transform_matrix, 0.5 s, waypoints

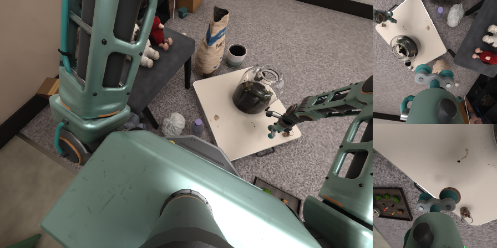R 511 -308 175, -19 -4 -98, 97 16 -19, 0. L 626 108 724, 0 0 -100, 0 100 0, 40. Camera 100 26 861, 32 17 -93, 46 -89 0
right matrix: -0.166 0.968 -0.188 0.511 0.986 0.163 -0.035 -0.308 -0.003 -0.191 -0.982 0.175; gripper: 0.000
left matrix: -1.000 0.000 0.000 0.626 0.000 1.000 0.000 0.108 0.000 0.000 -1.000 0.724; gripper: 0.040

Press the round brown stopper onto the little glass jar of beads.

right matrix: -0.165 0.957 -0.237 0.574 0.986 0.158 -0.045 -0.451 -0.006 -0.242 -0.970 0.181
left matrix: -1.000 0.000 -0.001 0.626 0.000 1.000 0.000 0.108 0.001 0.000 -1.000 0.724
